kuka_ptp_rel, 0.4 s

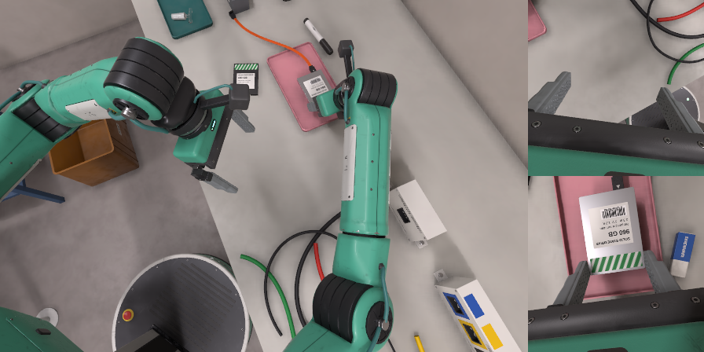R joints 70 14 -54 51 -111 73 -30, 837 -95 46, 27 40 -87, 83 -56 0, 69. L joints 70 16 -52 103 -105 98 5, 562 -41 203, 11 -42 -90, -95 -32 4, 110. Torso joints 599. Camera 454 -187 666, 21 18 -96, 54 -84 -4

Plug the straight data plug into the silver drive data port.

R: PTP_REL {A1 -0.62, A2 -0.12, A3 -0.21, A4 -0.03, A5 -0.18, A6 -0.69, A7 -0.04}
R: GRIP(58.9)
L: PTP_REL {A1 0.02, A2 -0.06, A3 -0.03, A4 -0.06, A5 -0.02, A6 -0.02, A7 0.01}
